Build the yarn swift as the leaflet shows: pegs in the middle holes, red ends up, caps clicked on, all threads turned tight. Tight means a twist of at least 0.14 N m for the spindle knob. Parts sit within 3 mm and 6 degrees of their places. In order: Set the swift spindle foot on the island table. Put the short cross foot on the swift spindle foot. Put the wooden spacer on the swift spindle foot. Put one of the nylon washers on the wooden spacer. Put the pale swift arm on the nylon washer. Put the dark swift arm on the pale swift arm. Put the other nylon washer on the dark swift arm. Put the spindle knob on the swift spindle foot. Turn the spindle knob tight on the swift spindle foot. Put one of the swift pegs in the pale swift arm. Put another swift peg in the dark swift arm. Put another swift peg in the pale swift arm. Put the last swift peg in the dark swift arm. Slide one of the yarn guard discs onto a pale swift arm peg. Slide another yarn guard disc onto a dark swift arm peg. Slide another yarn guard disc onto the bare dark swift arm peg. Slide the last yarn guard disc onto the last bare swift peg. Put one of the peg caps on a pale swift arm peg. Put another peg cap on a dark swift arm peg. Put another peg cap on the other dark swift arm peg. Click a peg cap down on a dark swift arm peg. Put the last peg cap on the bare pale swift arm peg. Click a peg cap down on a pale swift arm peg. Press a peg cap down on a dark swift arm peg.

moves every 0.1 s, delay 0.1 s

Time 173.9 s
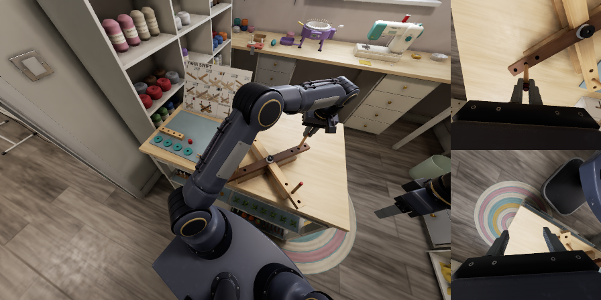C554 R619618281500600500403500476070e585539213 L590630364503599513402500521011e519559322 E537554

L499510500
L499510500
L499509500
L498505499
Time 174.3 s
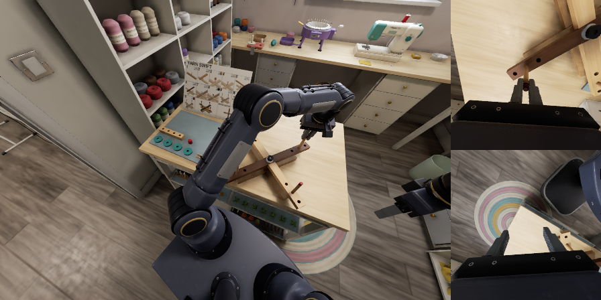C554 R619618281500600500403500476070e585539213 L591635364503599513402500521011e519560323 E537554

hold
hold
L499499500
hold
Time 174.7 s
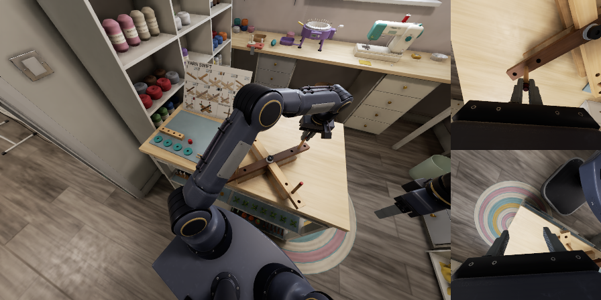C554 R619618281500600500403500476070e585539213 L590635364503599514402500521011e519560323 E537554

hold
L499499499500500500513
hold
hold
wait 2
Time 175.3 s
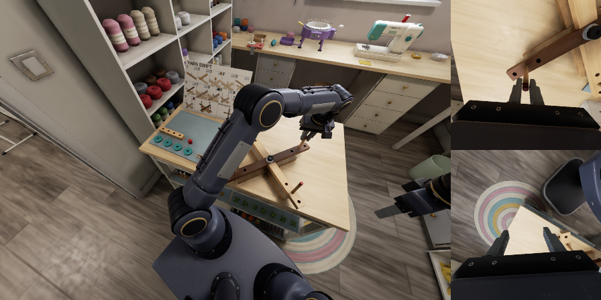C554 R619618281500600500403500476070e585539213 L591635364503599513402500521022e519560323 E537554

hold
hold
hold
hold
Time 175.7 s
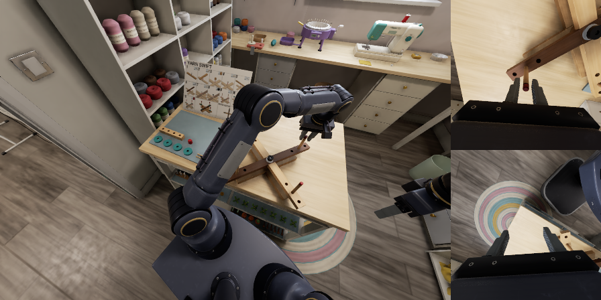C554 R619618281500600500403500476070e585539213 L591635364503599513402500521024e519561323 E537554

L499486500
L496474500500501500536
L480475502499503501500
L462484505497504501500
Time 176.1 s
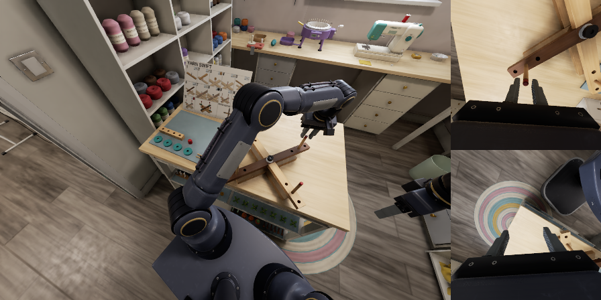C554 R619618281500600500403500476070e585539213 L590630364503599513402500522024e518559322 E537554

L451494507496505501500
L447500507496506501500
L445504507495506502500
L446504507495506502500
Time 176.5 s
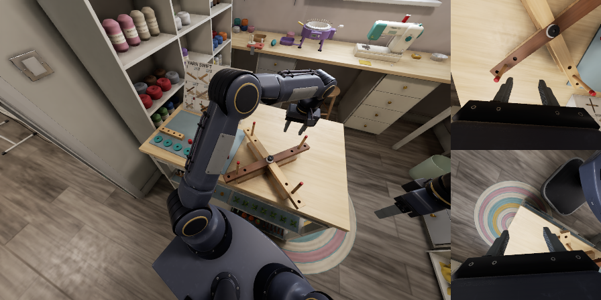C554 R619618281500600500403500476070e585539213 L571627367502600508404500529059e503551324 E537554

L445504508495507502500
L444504508496507502500
L445506507496506502500
L446508507496506503500
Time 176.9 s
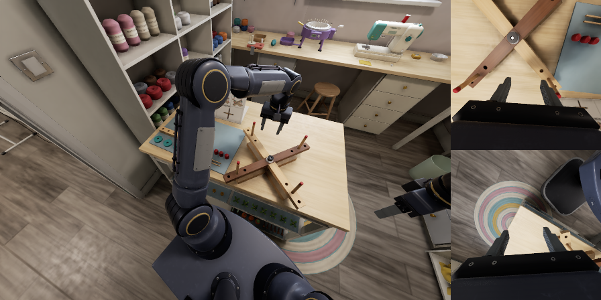C554 R619618281500600500403500476070e585539213 L547629370501600501408500539060e487547324 E537554

L447509507496506503500
L445510508496506503500
L446509507496506503500
L447509507496506503500
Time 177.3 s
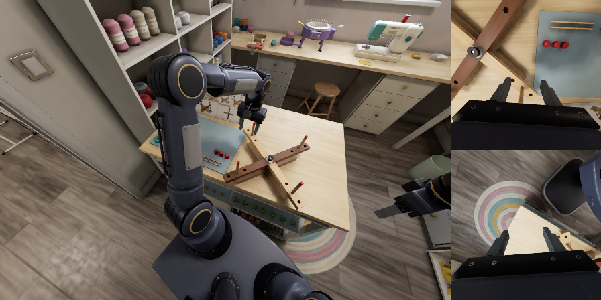C554 R619618281500600500403500476070e586539213 L523633373497600495412499547060e475545323 E537554

L445509508496506503500
L447509507496506503500
L447509507497506503500
L446510507497506503500
